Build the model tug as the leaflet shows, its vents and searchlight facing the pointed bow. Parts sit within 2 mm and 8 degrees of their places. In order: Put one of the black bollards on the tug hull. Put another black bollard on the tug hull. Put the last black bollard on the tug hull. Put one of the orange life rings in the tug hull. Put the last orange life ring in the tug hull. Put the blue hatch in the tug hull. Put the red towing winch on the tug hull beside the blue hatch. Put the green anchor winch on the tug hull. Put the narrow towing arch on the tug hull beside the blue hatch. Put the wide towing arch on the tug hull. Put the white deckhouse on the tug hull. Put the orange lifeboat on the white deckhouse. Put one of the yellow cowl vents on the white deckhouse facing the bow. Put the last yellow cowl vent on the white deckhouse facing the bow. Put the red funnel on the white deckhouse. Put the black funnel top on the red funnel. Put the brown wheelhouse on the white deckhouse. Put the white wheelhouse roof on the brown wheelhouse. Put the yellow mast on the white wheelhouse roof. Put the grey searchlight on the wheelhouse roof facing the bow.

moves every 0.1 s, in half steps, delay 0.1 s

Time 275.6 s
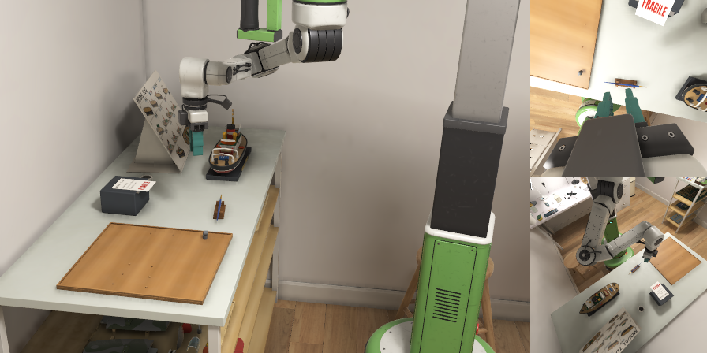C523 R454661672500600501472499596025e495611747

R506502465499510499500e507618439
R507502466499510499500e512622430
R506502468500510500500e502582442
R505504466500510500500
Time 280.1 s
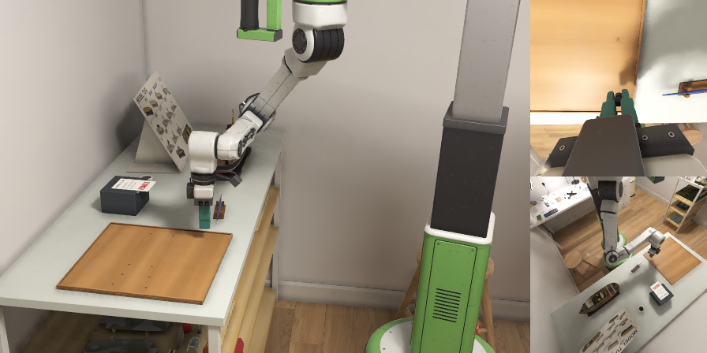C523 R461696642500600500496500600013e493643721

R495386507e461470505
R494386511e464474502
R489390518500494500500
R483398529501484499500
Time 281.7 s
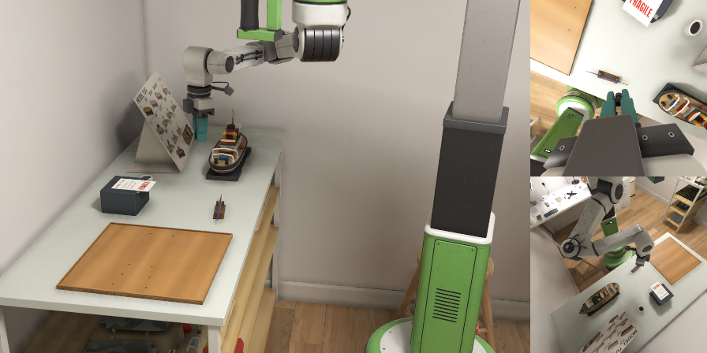C523 R456657699500600499445500584013e522598759

R538498608501472499500
R535500611501472501500
R532500611501472501500e592486498
R528498612500472500500
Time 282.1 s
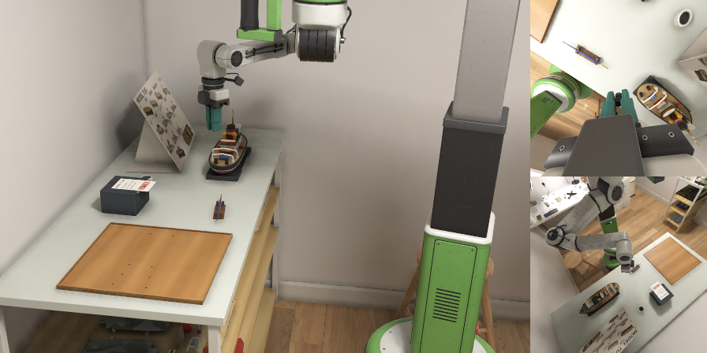C523 R464657722500600500429500571013e543593761

R525498612500472500500
R522500614501472499500
R518500613501472499500
R514498614500472500500
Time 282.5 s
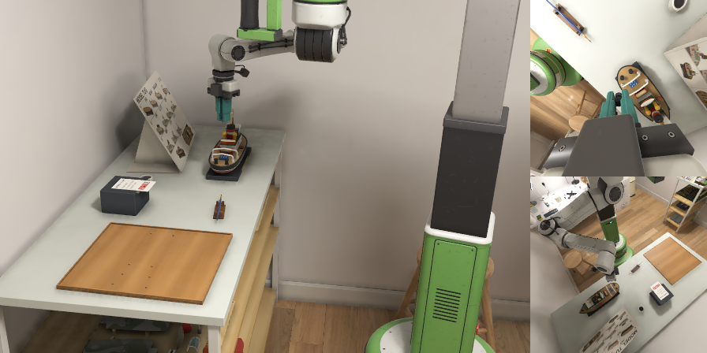C523 R469657746500600500416500555013e555589760

R514498614501472501500e513478499
R511500614501472501500
R510500615503472500500
R507498615500472500500
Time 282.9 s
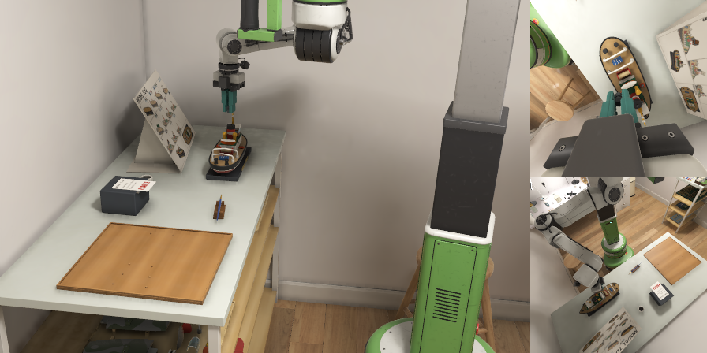C523 R472657771500600499407500537013e556586760

R505500614500472500500
R506506611501472501500e467494508
R506518597503478500500
R505530571503486500500
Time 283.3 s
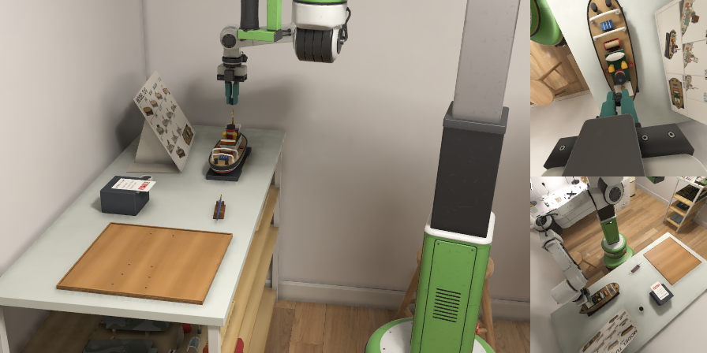C523 R473658795500600499402500518013e550585761

R502548541
R499566517
R498570504
R500556500
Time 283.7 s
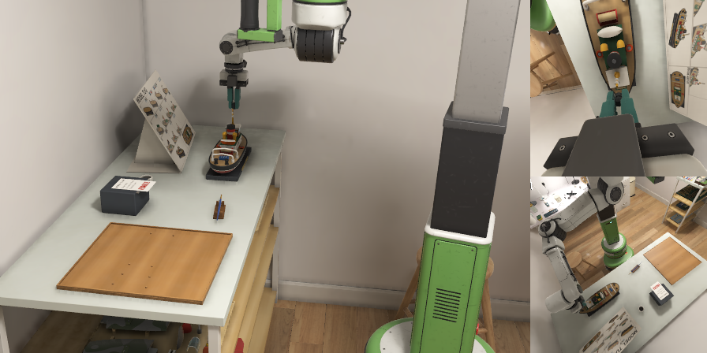C523 R474669803500600500401500514013e546593761

R499534499e493514498
hold
hold
R501498499500500500500
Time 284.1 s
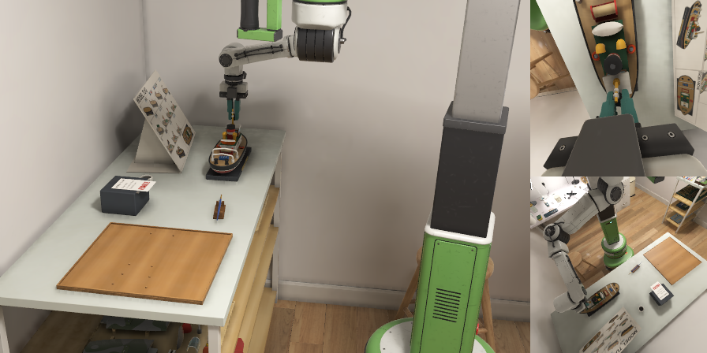C523 R474675803500600500401500514013e545595760

hold
R500500500
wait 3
R500510500
R500518500
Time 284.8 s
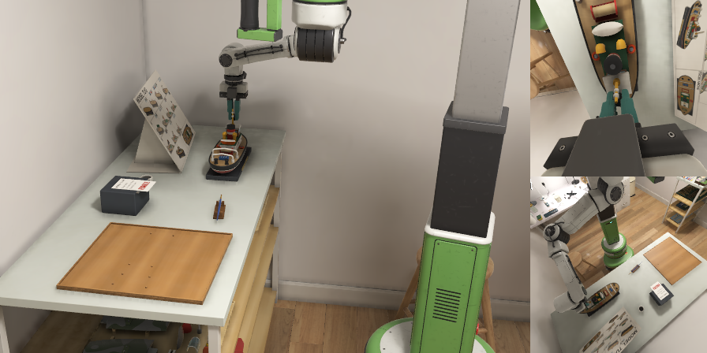C523 R474676803500600500401500514013e545596760

R499518499
R500512500
hold
hold
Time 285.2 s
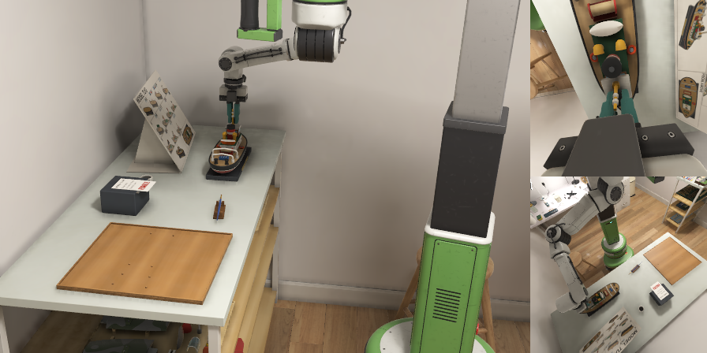C523 R473679803500600500401500513013e544597760

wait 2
R501502501
R503502503
R503502500
R503500497
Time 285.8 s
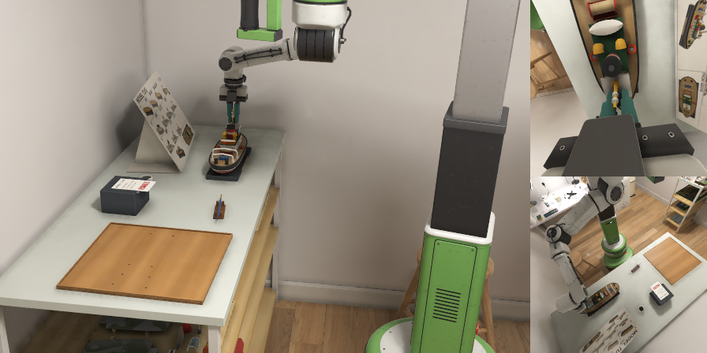C523 R474679804500600500401500513013e544597760

hold
R499498499
hold
R499500501
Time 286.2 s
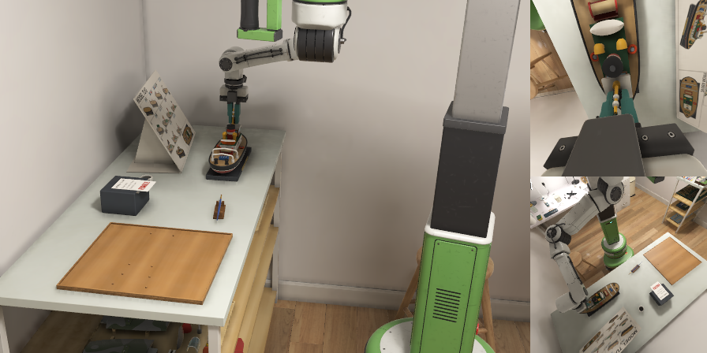C523 R474679803500600500401500514013e545597760

hold
R500502500
hold
R501500499
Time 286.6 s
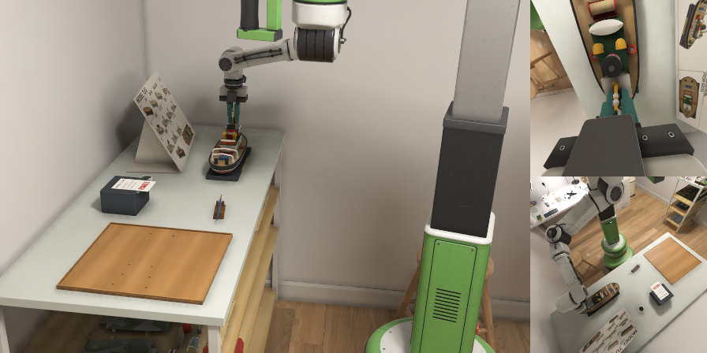C523 R474679803500600500401500513013e544597760

hold
hold
hold
hold
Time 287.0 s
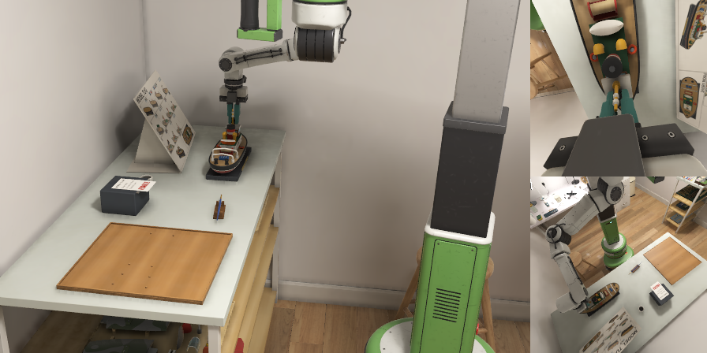C523 R474679803500600500401500514013e544597760

hold
hold
hold
R500502500500500500508
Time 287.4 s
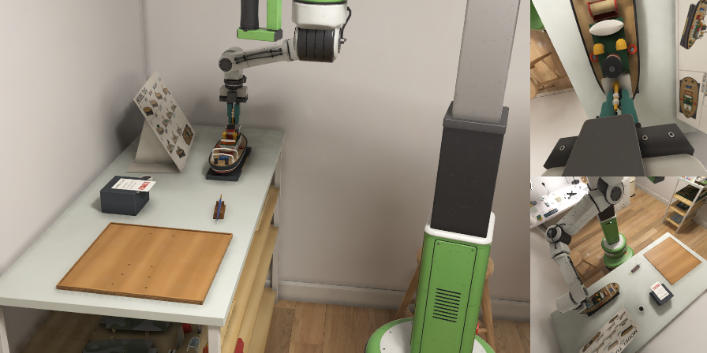C523 R474679803500600500401500514013e544597760

R500504500
R500504500
hold
hold
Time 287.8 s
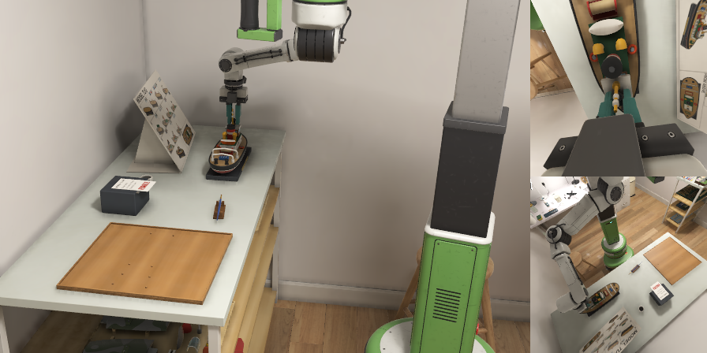C523 R474680803500600500401500514021e544598760

hold
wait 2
R500482500
R500462500
R500440500
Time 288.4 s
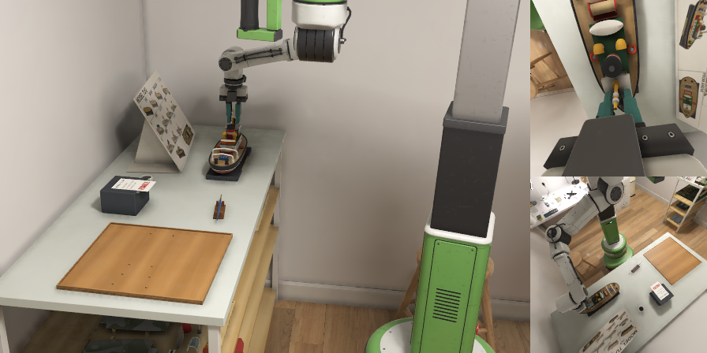C523 R474676803500600500401500513021e545596760

R501424499e514452506
R504412499e512442508
R510408499
R529418496
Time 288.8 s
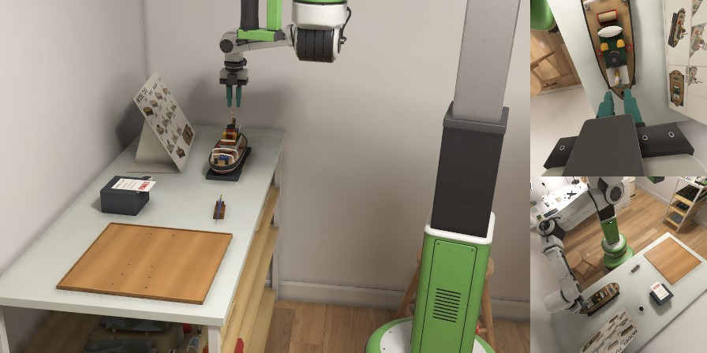C523 R475659803500600500401500513021e549585761

R547432493500500500540
R560452492500500500540
R564468491499500499540e557478486
R551482491499500499540e549484488
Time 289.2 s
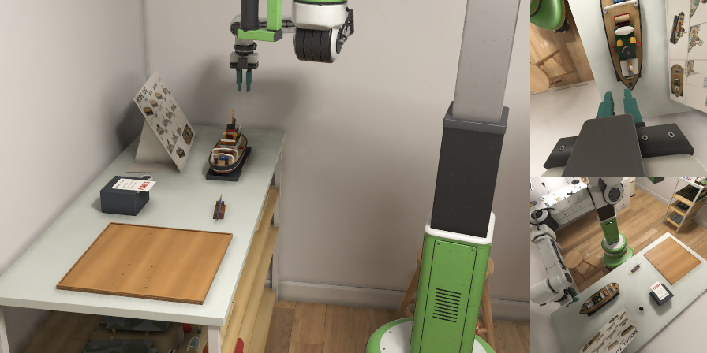C523 R486647802500600501401500514023e561579759

R534490493500500500540e532490490
R517496498499500501540
R507498499499500501540
R500500500500500500540
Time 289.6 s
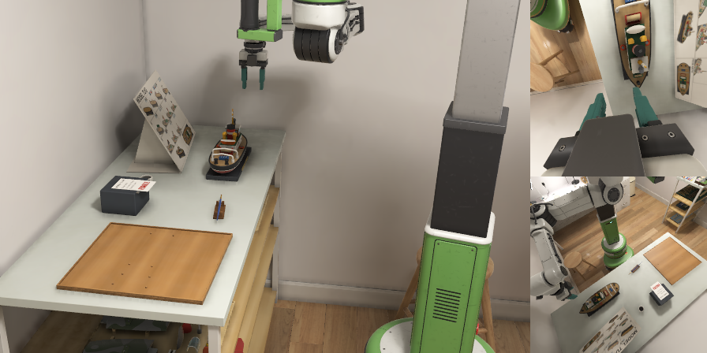C523 R491646801499600500401499514059e565578757

R500500500500500500534
R500500500
hold
hold
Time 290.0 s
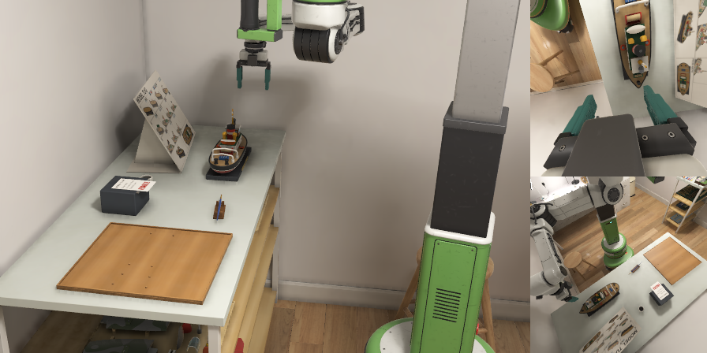C523 R491646801499600500401499514093e565578757

hold
hold
hold
hold
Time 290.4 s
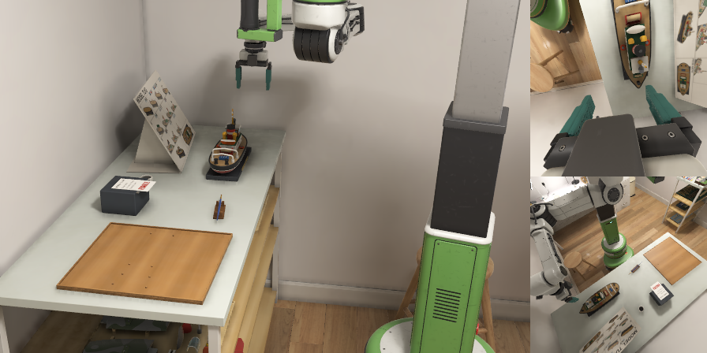C523 R491646801499600500401499514093e565578757

hold
hold
hold
hold
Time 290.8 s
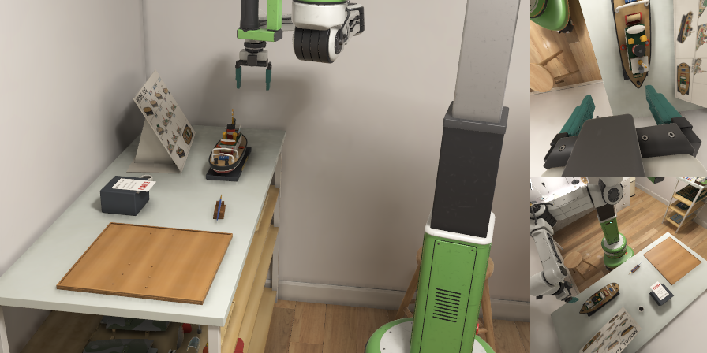C523 R491646801499600500401499514093e565578757

done
